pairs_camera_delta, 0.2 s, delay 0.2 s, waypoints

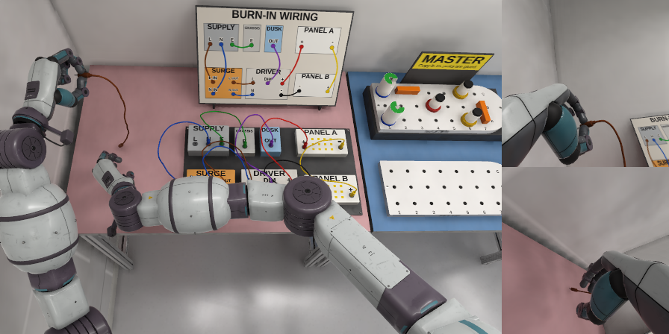R -395 7 1167, 5 -19 98, -75 -66 -9, 33, tips 21 31 153, 34 85 155, 9 85 155. L -401 -219 906, 30 -33 89, 20 94 28, 0, tips 25 -45 133, 29 -70 136, 9 -56 78. Base. Camera 1201, 7 -41 -91

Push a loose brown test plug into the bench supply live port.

R: position x=-29 y=-33 z=+36 rotation rx=+2.9 ry=-10.9 rz=+0.3 grip=-1 thumb thumb_x=+0 thumb_y=+0 thumb_z=+0 | L: position x=+0 y=-1 z=+0 rotation rx=+0.0 ry=+0.0 rz=+0.0 thumb thumb_x=+1 thumb_y=-13 thumb_z=-6 index index_x=+1 index_y=+13 index_z=-8 middle middle_x=+0 middle_y=+0 middle_z=+0 | base forward=+0 left=+0 turn_left=+0.0
